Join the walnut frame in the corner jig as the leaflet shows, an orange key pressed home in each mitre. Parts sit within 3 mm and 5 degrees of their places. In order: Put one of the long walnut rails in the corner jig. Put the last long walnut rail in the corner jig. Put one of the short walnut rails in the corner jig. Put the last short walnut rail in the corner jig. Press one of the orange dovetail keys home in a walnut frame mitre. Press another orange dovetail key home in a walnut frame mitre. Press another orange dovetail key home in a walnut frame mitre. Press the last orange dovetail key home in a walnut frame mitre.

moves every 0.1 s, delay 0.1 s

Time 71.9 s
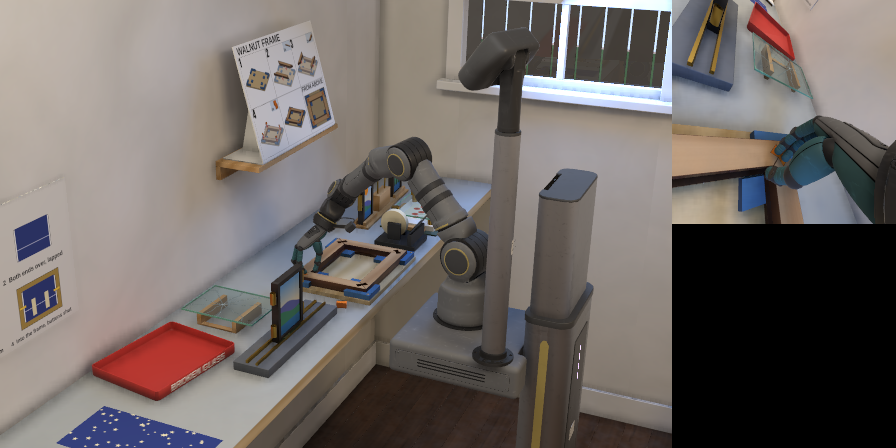C523 R477776835503600502407504464017t513523605i518553604m504554604e537687793

R502513501i499503501m500502501
Ri499504502m500503502
hold
R502513502i500505502m500504502
hold
Ri500506502m500505502
hold
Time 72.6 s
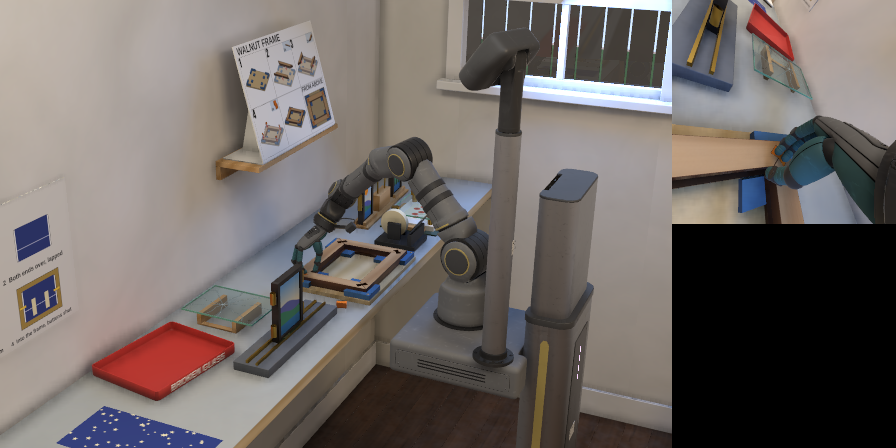C523 R477776835503600501407503464017t513523605i518553604m504554604e537687793

R502511501501501498500i500507502
R502498499500504499500i500507503
R503485496500509500500i500507503m500506503
R507479487500520499500i500507502m500505502
R511477479500531499500t499499499m500502500
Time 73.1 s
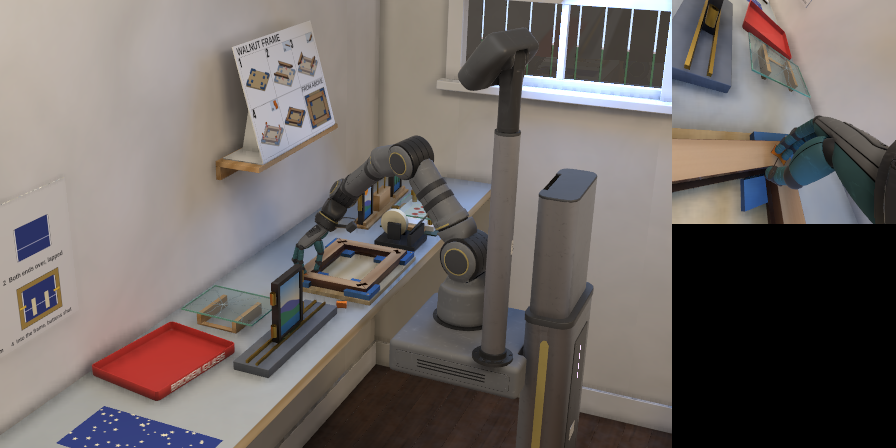C523 R478774834503600501404503472023t513523605i518560607m504559607e539684790

R516482474500539499500t499497500i500500499m500500499
R518489473500543499500m500499499
R518494474500544498500i500498499
R517497475500544497500t500499500i500499499m500500499
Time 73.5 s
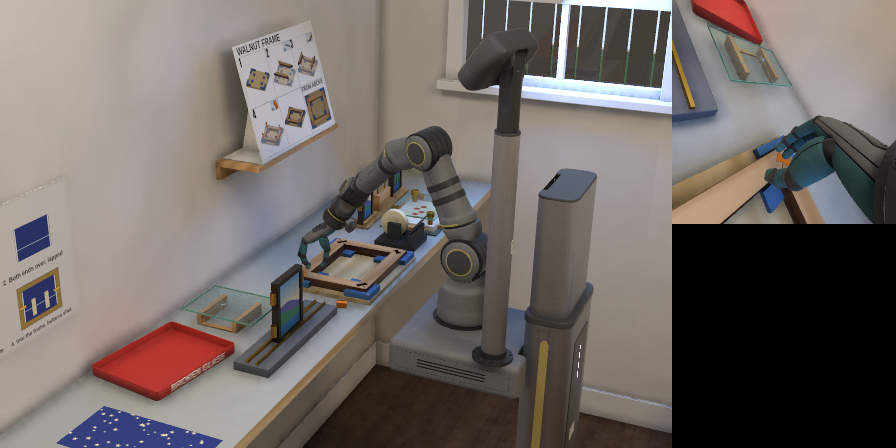C523 R483769826505600499401505515025t512521605i518559606m504559606e550675778

R514499478500540498500
R511499482500535499500
R509500484499531500500
R509500485499530500500e508497480
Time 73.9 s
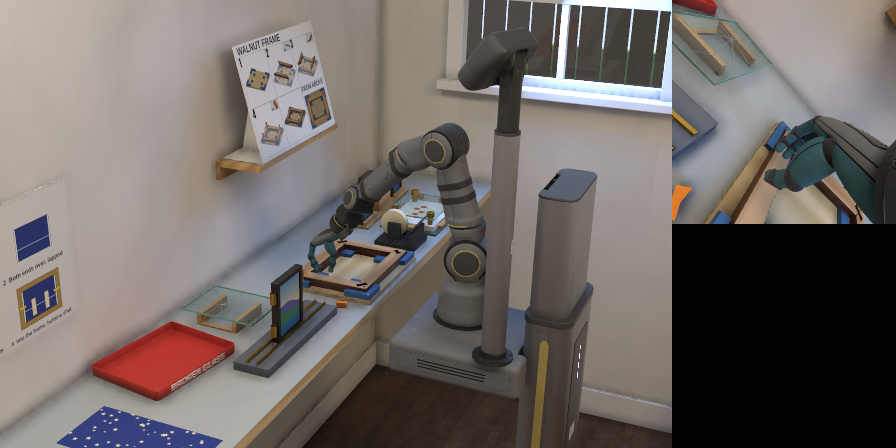C523 R487769819506600497415507553025t512520605i518559605m504559605e556672771

R509501485499530500500
R509501485499531499500
R510501483499535499500
R513500482500539499500e494503463
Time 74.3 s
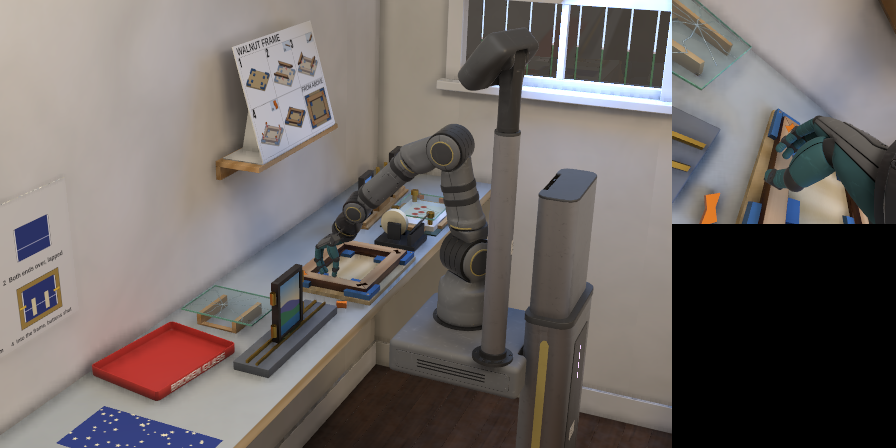C523 R491770814505600493437509577025t512520605i518559605m504559605e557672765

R515500479500543500500
R516500476500544500500
R516502474500542500500
R516504475499538500500
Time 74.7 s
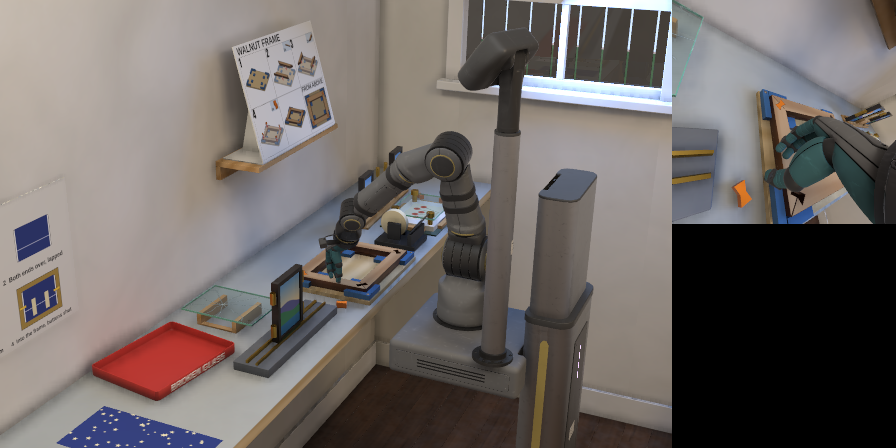C523 R495770807502600491478509597025t512520605i518559605m504559605e555674750

R514506478499531500500
R512506483499523500500
R508507488499515499500
R505507493499510499500
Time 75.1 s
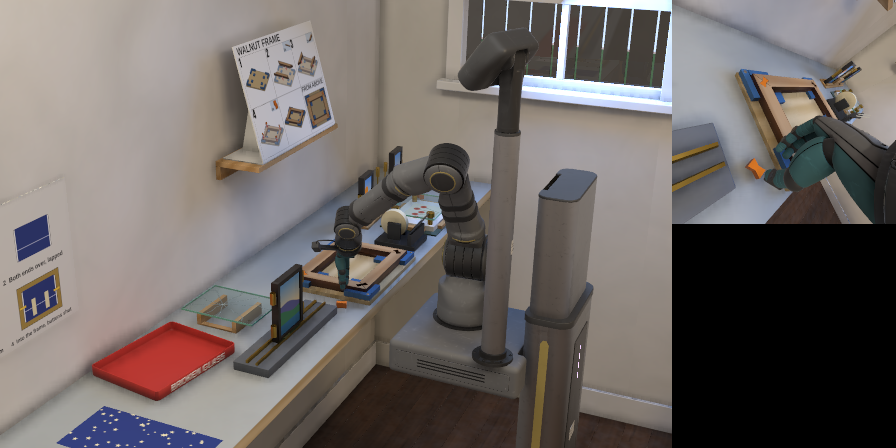C523 R499772801499599490506510599025t512520605i518559605m504559605e553677742

hold
hold
R500501500500501500500
hold
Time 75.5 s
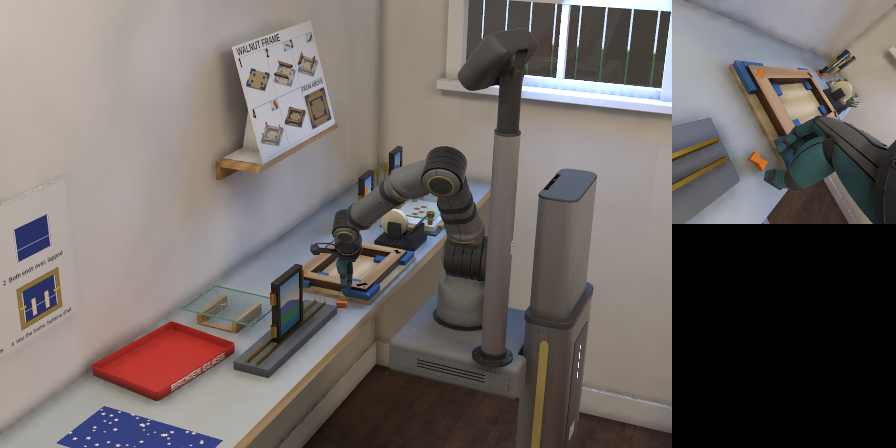C523 R500773800499599490511510599025t512520605i518559605m504559605e552678741

hold
hold
hold
R497508503500499500500
R495516505500497500500
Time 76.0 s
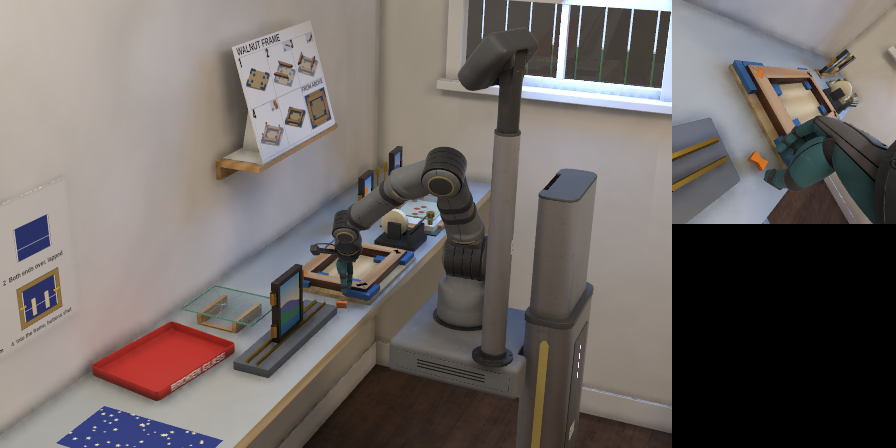C523 R500773800499599490511510599025t512520605i518559605m504559605e551678741

R494524505
R495527504499497500500t500504500i500497500m500498500
R497523502t500506500i500495500m500495500
R499518502i500495500
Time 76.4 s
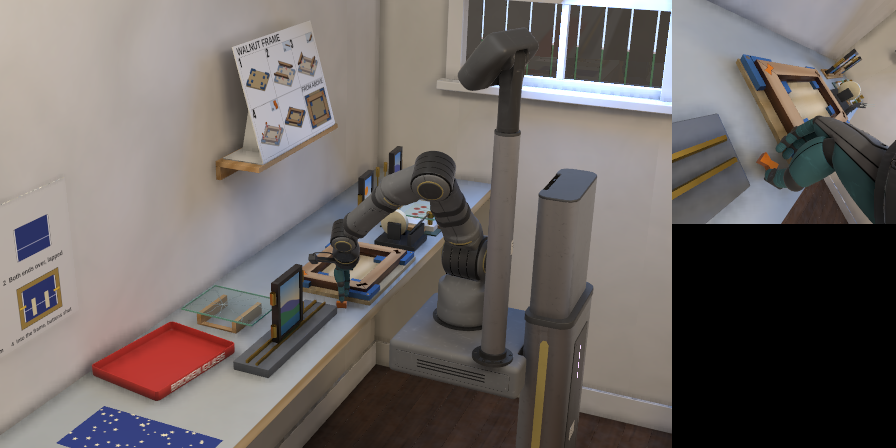C523 R498781801499599489508511599021t513523605i518556605m504557605e544681741

R500510501t500505500i500495500m500495500
R500505501t500505500i500495500m500495500
Rt500505500i500495500m500496500
Rt500505500i500494500m500495500
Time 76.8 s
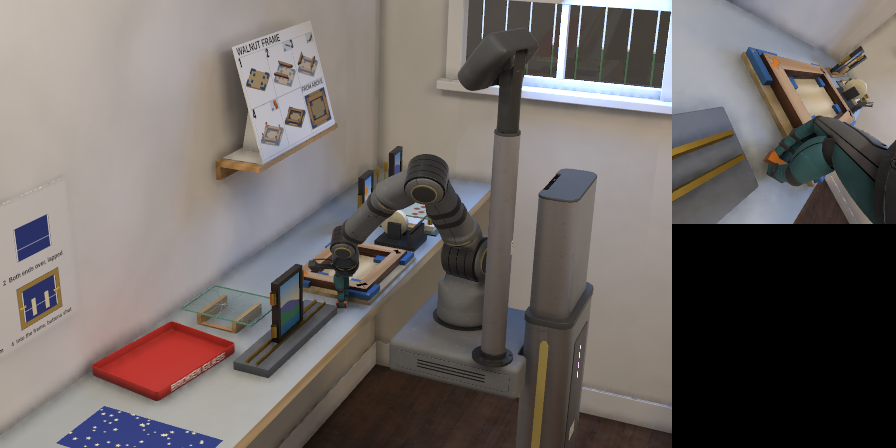C523 R498784801499599489508511599009t513529605i518550606m504551605e542682741

Rt500502500i500494500m500495500
Rt500504499i500498499m500499500
Rt501509497i500497498m500499499
Rm500500499
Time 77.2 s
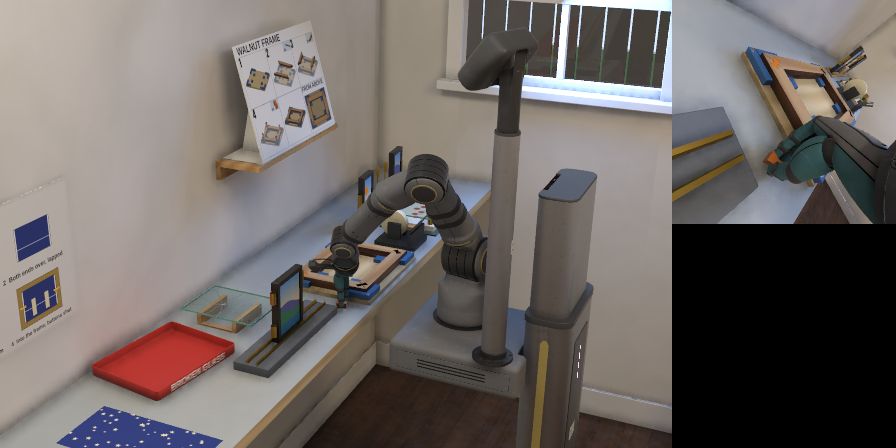C523 R498784801499599489508511599007t513529605i518549606m504550606e542682741

Rt501510497i500494498m500497498
Rm500496498
hold
hold
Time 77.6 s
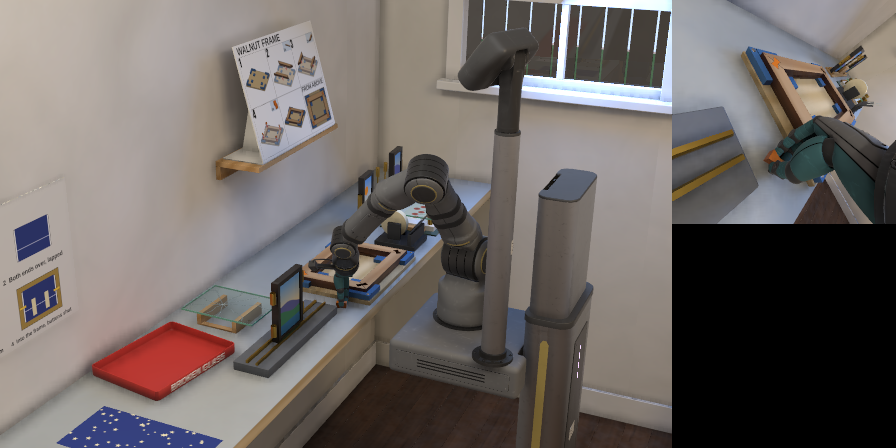C523 R498784801499599489508511599006t513530605i518549606m503550605e542682741

R500488502500498500500
R502477505499495500500
R509466519499485500500
R518464534498474500500
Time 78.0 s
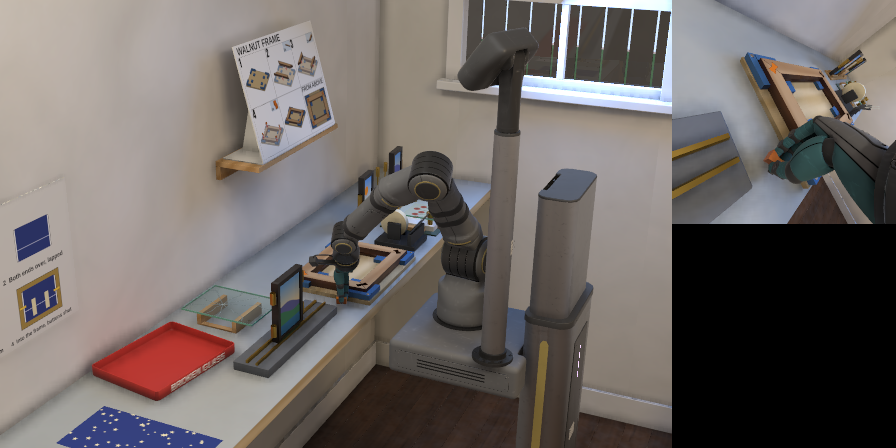C523 R498778802500599489503511599006t513530605i518549606m503550605e547678743

R525471547497465500500
R530482552496459499500
R530493549497459499500
R527498545498461498500
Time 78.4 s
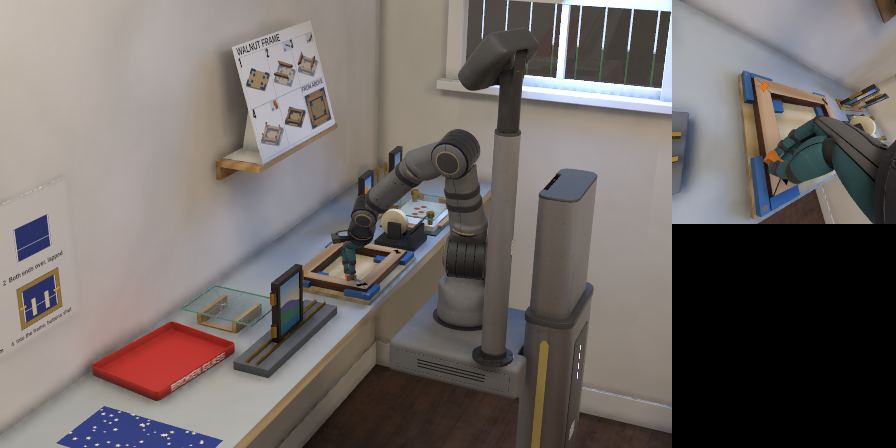C523 R506770817504599485464515592006t513530605i518549606m503550605e562671759

R525500542499463498500
R523499541499463498500
R523500541499463498500
R523500543499460499500
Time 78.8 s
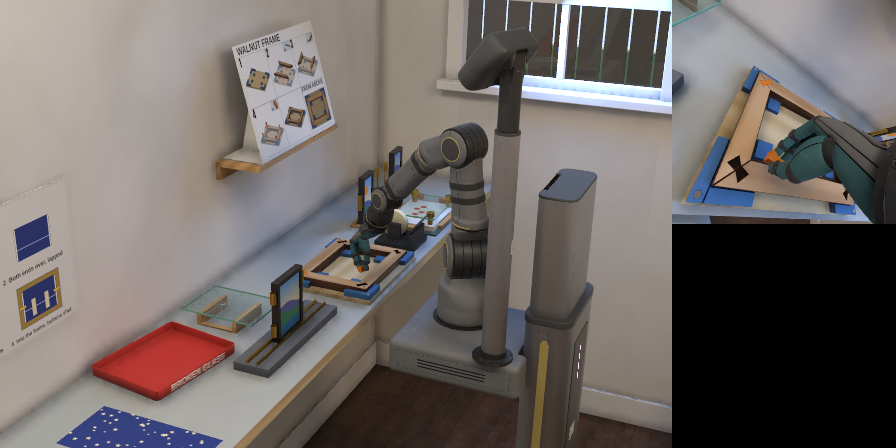C523 R514770829512598486432518571006t513530605i518549606m503550605e565671770

R524500544499457499500e514508550
R524500546499455499500e524513557
R525499548499454498500e534520562
R527499550500454498500e541529564
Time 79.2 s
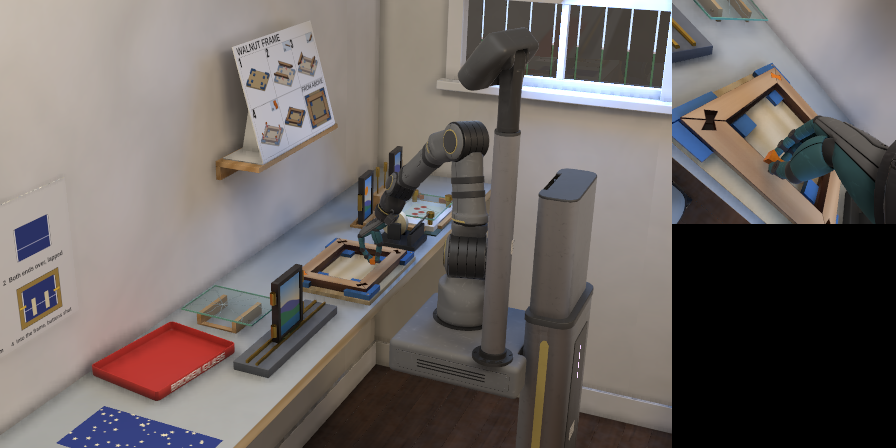C523 R521770843519598492407521532006t513530605i518549606m503550605e571674787

R529500552500455498500e544538564
R531502554501458498500e540544560
R531504553501462498500e533549554
R527506545501471498500e521543542
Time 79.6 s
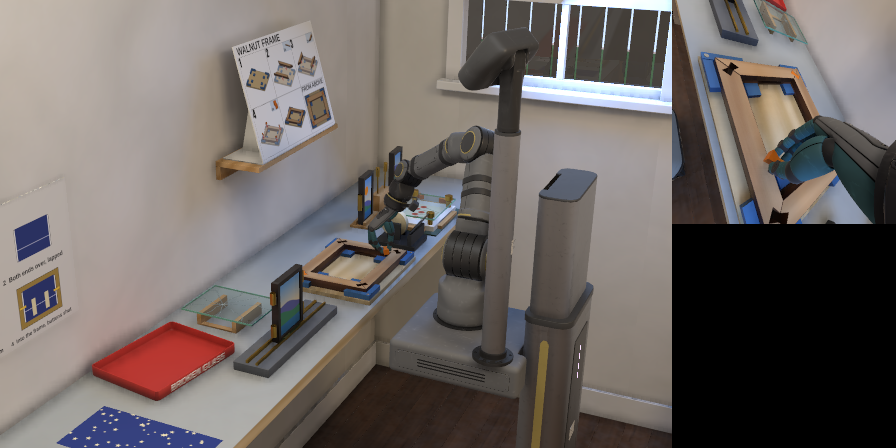C523 R530770860522597502404522486006t513530605i518549606m503550605e584686806

R521507535500479498500
R513507523500487498500
R508507514501492498500
R504506507501496499500
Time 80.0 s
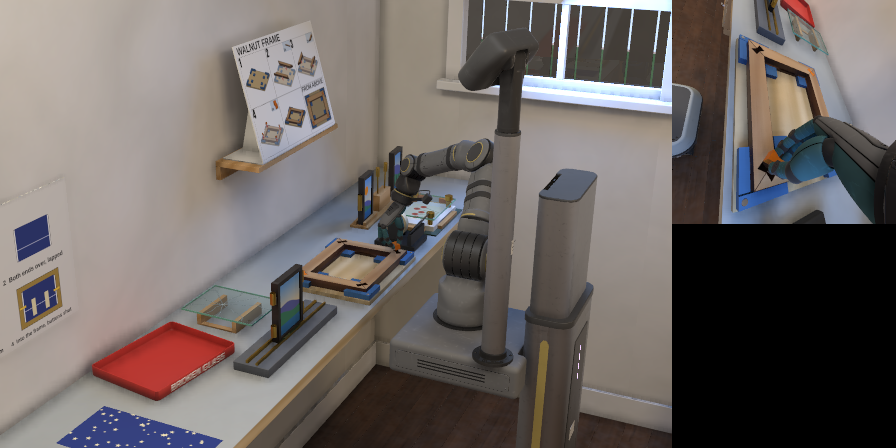C523 R536773869523597507409524468006t513530605i518549606m503550605e586696814

hold
hold
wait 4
R499501500
R499502500499501501500
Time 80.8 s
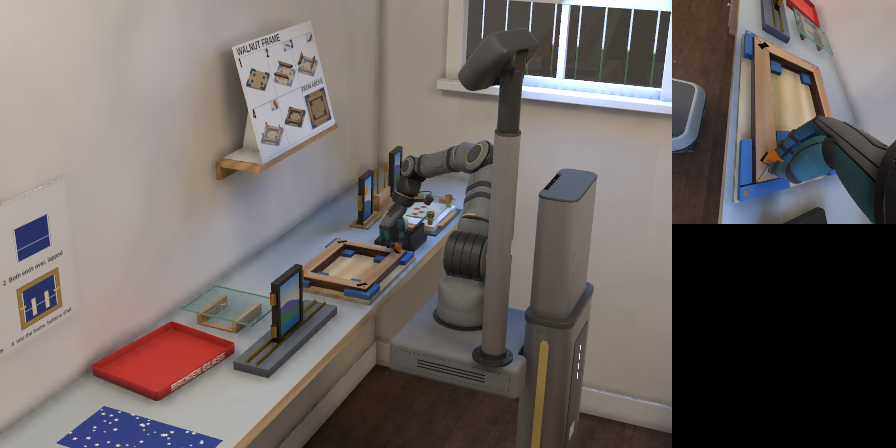C523 R537774870523597508409525466006t513530605i518549606m503550605e586696814

R499503500499502502500
R499503501
R499504500
R499504500
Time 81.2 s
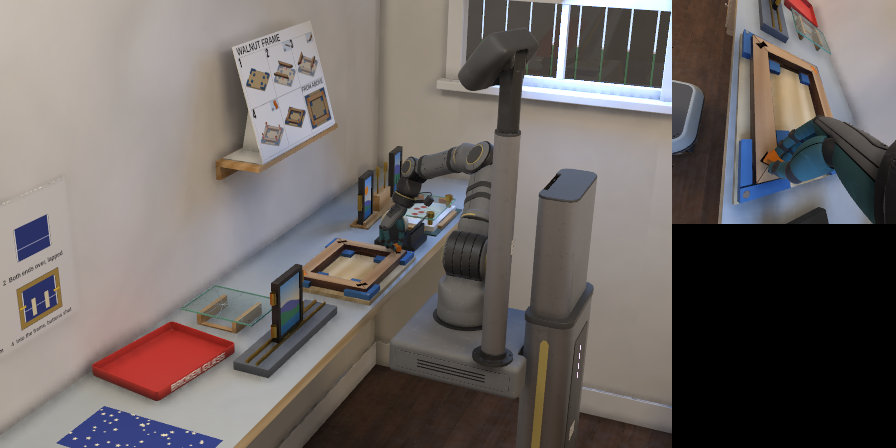C523 R536774870522597506408523468006t513530605i518549606m503550605e587697815

hold
R498502499500500501500
R498502500499500504500
R500501500497500508500
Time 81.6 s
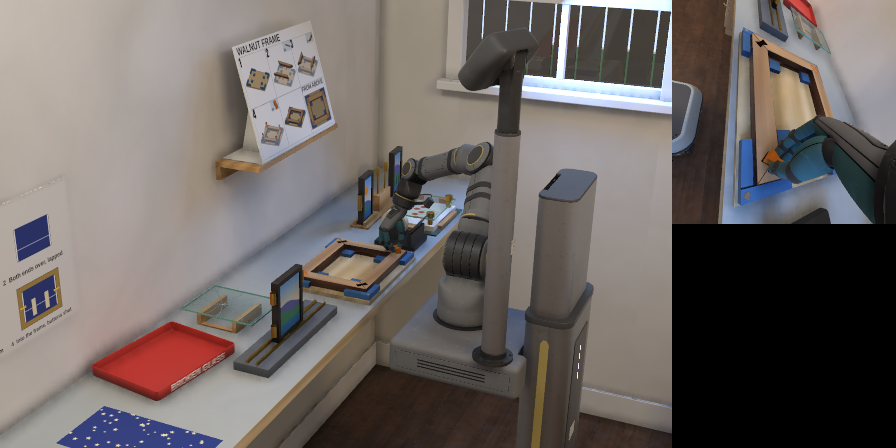C523 R536775870521597506408522468006t513530605i518548605m503550605e587698815

R502501501496500510500
R503501501496500511500
R503501501497500510500
R503501501497500508500
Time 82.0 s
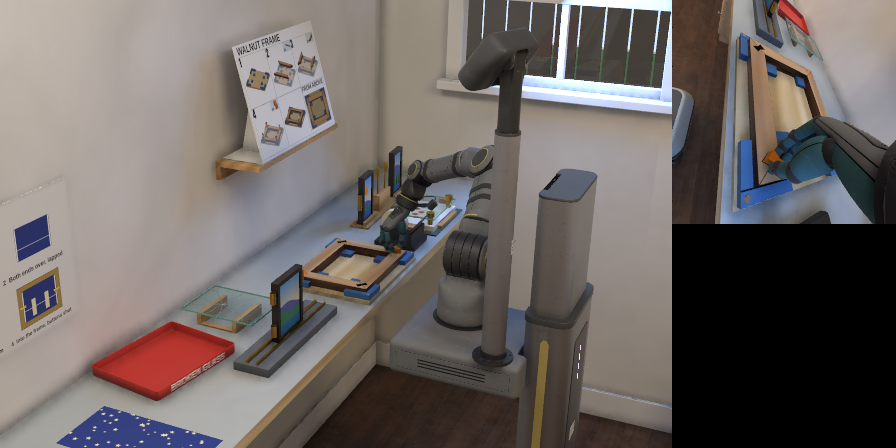C523 R536776870511599503406512467006t513530605i518548605m503550605e591701816

R502501501498500505500
R501501501499500503500
hold
hold
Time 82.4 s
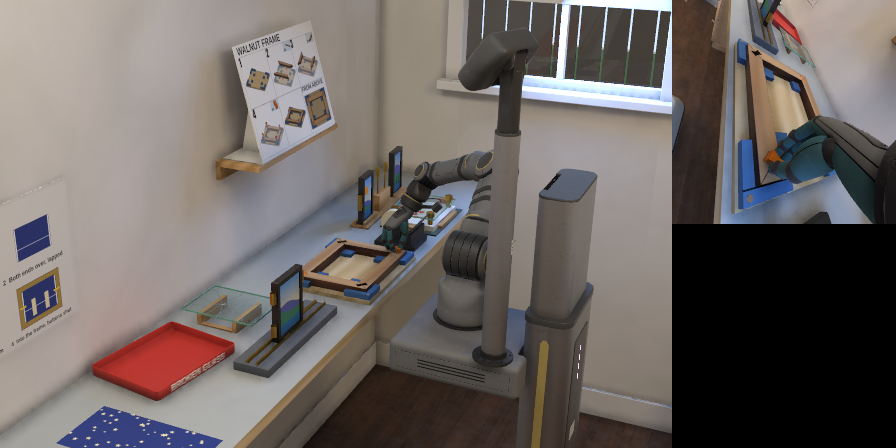C523 R537776870505600500406505467006t513530605i518548605m503550605e593703816

hold
Rt500504499i499497499m500498499
Rt499500500i500499500m500499500
Rt500499500i500501500m500501500
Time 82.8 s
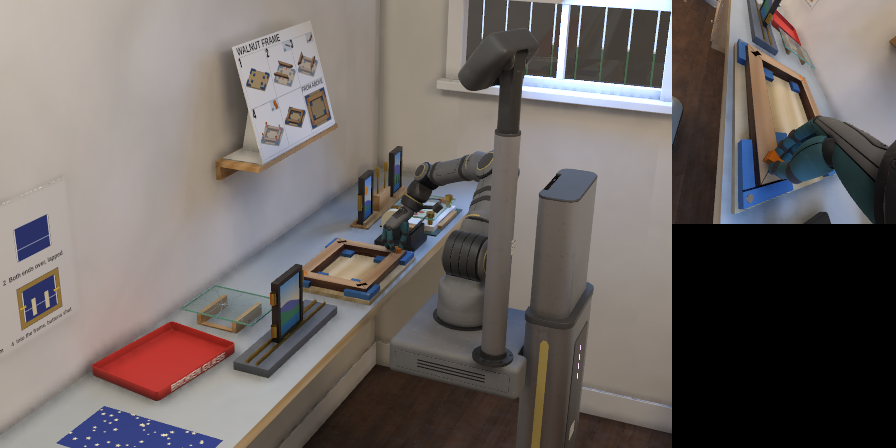C523 R537776870505600501406505467007t513529605i518548605m503550605e593703816

Rt500499500i500502500m500502500
Rt500498500i500503500m500503500
Rt500497500i500504500m500504500
Rt500494499i500507500m500507500
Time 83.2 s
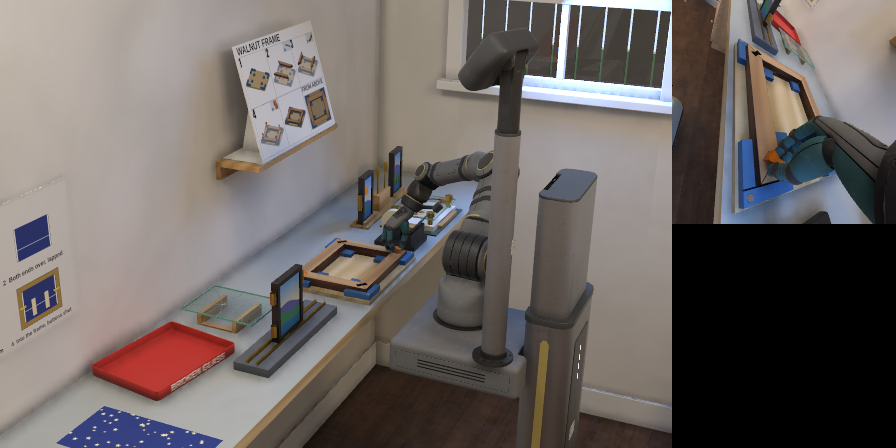C523 R537776870505600501406505467011t512527605i518550605m503552605e593703816

R499500500t500496499i500508500m500507500
Rm500506500
Ri500505500
hold
